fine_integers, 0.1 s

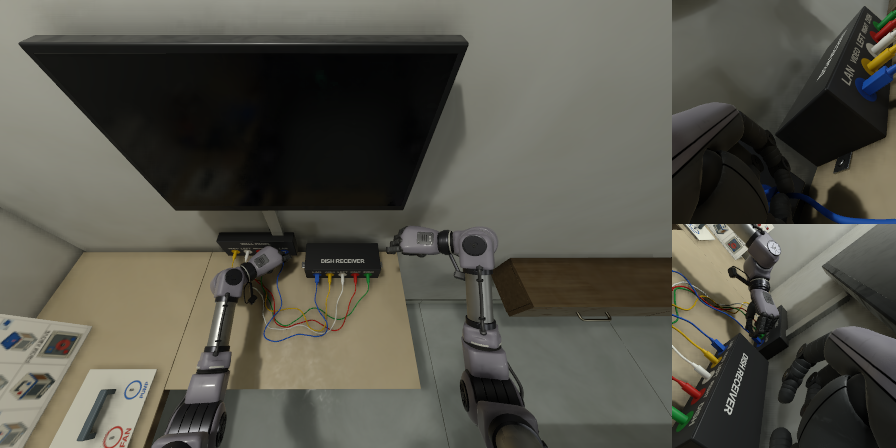R 555 -189 196, 31 27 -91, 8 95 30, 10, tips 16 29 108, 22 64 109, 5 43 74, -11 40 66, -27 38 60. L 596 191 49, 48 -24 -84, -46 75 -48, 0, tips 13 -39 108, 21 -50 110, 5 -45 62, -12 -43 56, -28 -40 51. Base. Head 0 55. Camera 231 0 808, 57 0 -82, 0 -100 0
55484,-18862,19593,1799,28094,4213,1010,1567,2862,10784,2246,6420,10932,500,4324,7428,-1127,3974,6593,-2707,3780,5989,59564,19071,4877,-8308,25506,-5506,0,1319,-3856,10798,2114,-5048,10989,500,-4480,6214,-1175,-4259,5595,-2768,-3986,5108,0,0,0,-15,9587

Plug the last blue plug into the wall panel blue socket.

55792,-18858,19726,1792,28070,4214,1070,1570,2843,10787,2238,6405,10945,500,4332,7402,-1151,4007,6560,-2700,3772,5909,60872,19065,5496,-8104,25113,-5628,16,1705,-5113,10230,2022,-3989,10225,500,-4482,6205,-1155,-4190,5618,-2735,-3949,5125,23,-1,-4,-23,9589
